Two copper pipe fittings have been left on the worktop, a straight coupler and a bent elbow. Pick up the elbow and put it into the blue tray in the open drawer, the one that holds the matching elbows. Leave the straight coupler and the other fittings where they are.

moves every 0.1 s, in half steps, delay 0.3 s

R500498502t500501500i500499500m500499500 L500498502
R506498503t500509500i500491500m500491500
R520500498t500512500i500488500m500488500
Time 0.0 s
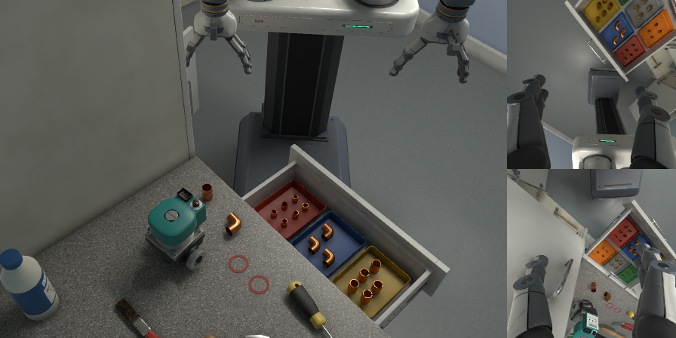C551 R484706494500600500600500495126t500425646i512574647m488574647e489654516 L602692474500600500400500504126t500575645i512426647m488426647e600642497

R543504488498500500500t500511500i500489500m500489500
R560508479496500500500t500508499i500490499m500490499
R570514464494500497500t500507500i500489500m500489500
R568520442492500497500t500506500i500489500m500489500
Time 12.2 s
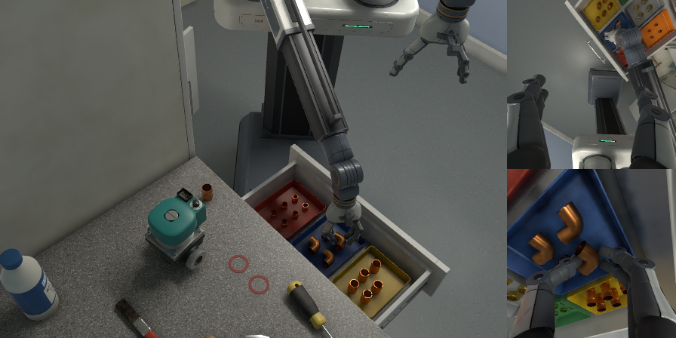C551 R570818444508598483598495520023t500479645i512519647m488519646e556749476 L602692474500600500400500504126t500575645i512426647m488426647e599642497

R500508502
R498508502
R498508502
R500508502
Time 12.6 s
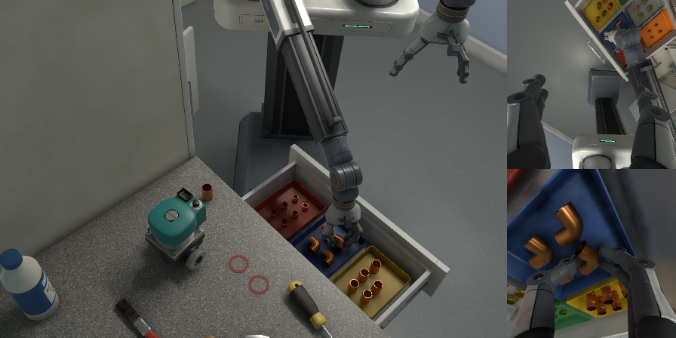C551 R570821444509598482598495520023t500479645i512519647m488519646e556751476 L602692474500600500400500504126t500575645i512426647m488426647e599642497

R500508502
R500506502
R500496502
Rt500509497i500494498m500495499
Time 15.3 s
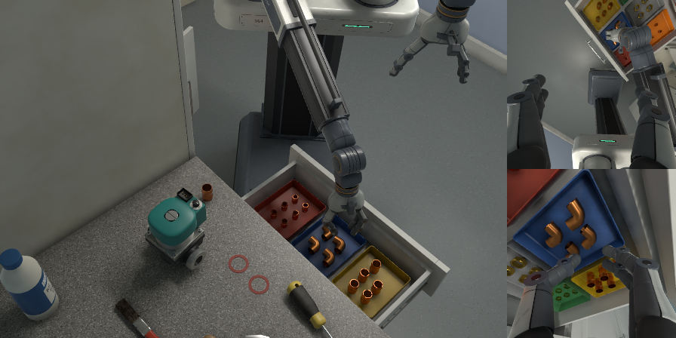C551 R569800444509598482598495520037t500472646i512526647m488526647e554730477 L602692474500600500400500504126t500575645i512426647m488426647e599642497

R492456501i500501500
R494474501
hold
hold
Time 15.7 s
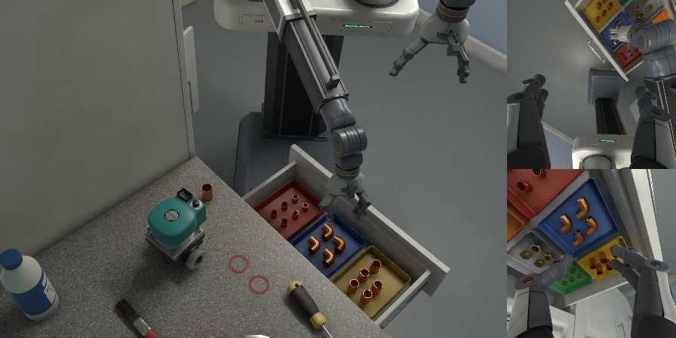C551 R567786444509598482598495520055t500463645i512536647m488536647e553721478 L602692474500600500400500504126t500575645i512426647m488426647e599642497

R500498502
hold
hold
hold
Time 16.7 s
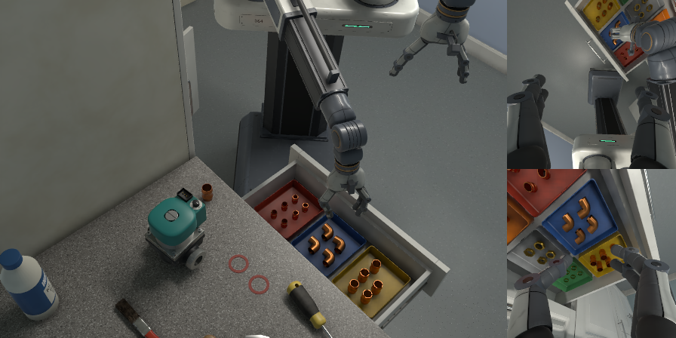C551 R566783444508598483598495520056t500463645i512536647m488536647e552718478 L602692474500600500400500504126t500575645i512426647m488426647e599642497

done
